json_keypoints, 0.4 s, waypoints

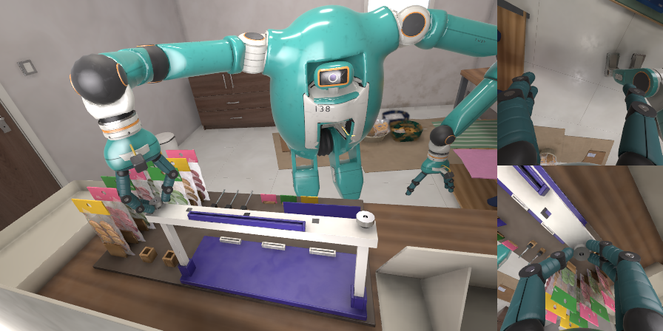R 524 -459 1017, 0 -1 -100, 57 -82 1, 19, tips 0 -18 145, 12 17 146, -12 18 146. L 116 364 588, 0 0 -100, -1 -100 0, 126, tips 0 75 145, 12 -74 147, -12 -74 147. Base. Camera 909 -218 1298, -85 -10 -52, -1 98 -18
{"right": {"points": [523.8, -457.9, 1137.1, 512.8, -443.1, 1016.9, 535.0, -474.8, 1017.3], "thumb": [0.0, -18.3, 145.1], "index": [11.5, 16.7, 146.2], "middle": [-11.5, 18.2, 146.4]}, "left": {"points": [116.7, 364.1, 708.4, 115.9, 290.7, 588.6, 117.1, 436.8, 588.2], "thumb": [0.0, 75.1, 145.4], "index": [11.5, -74.1, 146.5], "middle": [-11.5, -74.1, 146.5]}, "base": [0.0, 0.0, 0.000]}

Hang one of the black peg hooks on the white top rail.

{"right": {"points": [523.7, -458.0, 1138.0, 508.3, -436.8, 1017.8, 539.4, -481.3, 1018.2], "thumb": [0.0, -26.8, 145.2], "index": [11.5, 25.3, 146.2], "middle": [-11.5, 25.3, 146.5]}, "left": {"points": [116.8, 364.0, 708.6, 116.1, 290.6, 588.8, 117.2, 436.7, 588.4]}}
